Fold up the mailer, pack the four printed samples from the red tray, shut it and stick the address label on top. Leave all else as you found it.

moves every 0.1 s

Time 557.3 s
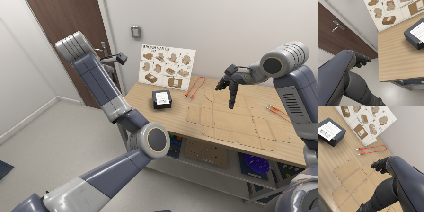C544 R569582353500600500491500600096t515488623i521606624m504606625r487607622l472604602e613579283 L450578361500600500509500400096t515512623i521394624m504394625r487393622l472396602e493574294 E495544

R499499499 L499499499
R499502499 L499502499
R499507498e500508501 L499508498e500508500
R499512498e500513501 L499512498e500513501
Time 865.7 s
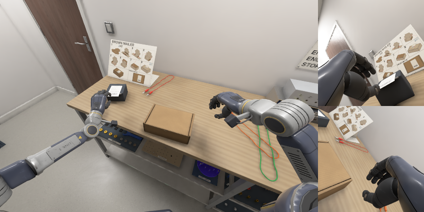C544 R558590340492594533475466591024t515527624i521566625m504566626r488567622l472569610e614599256 L426616390502550587500587450024t515473625i521434626m504433625r487433622l473431610e388592268 E495544

L495520525500499501500
L500517523
L501511521
L500506518
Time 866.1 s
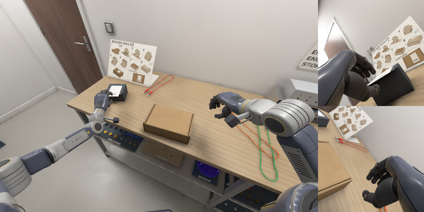C544 R558590339492594533475466591024t515527624i521566625m504566626r488567622l472569610e614599255 L425623399501550587499587450024t515473625i521434626m504433625r487433622l473431610e395593277 E495544

L500502516
L500501515
L501500514
L500499509
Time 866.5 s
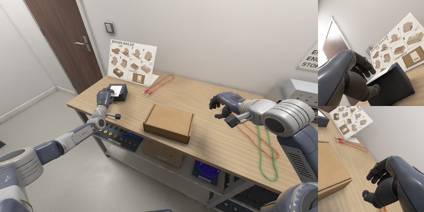C544 R558590339492594533475466591024t515527624i521566625m504566626r488567622l472569610e614599255 L425625408501550587499587450024t515473625i521434626m504433625r487433622l473431610e400592284 E495544

L500499502
hold
hold
Lt500495500i500506500m500504501r500505500l500504500
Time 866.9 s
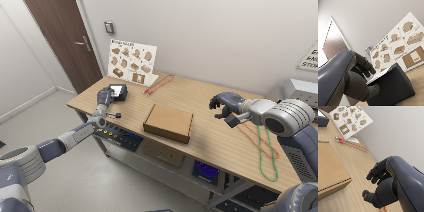C544 R558590339492594533475466591024t515527624i521566625m504566626r488567622l472569610e614599255 L425625409500550587499587450024t515473625i521434626m504433625r487433622l473431610e400592285 E495544

Lt500494500i500507500r500506500l500505500
Li500507499m500505500r500506500l500505500
Lt500495499i500507499m500506499r500506500l500506500
Lt500495500i500506500m500506500r500506500l500506500
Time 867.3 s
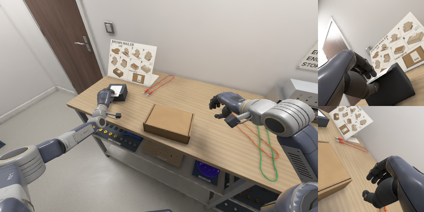C544 R558590339492594533475466591024t515527624i521566625m504566626r488567622l472569610e614599255 L425625409500550587499587450011t515467624i521442625m504439625r487440622l473437610e400592285 E495544

Li500505500m500505500r500506500l500506500
Lt500497500i500505500m500505500r500506499l500506500
Lt500495500i500501500m500506500r500505499l500506500
Lt499500500m500506500
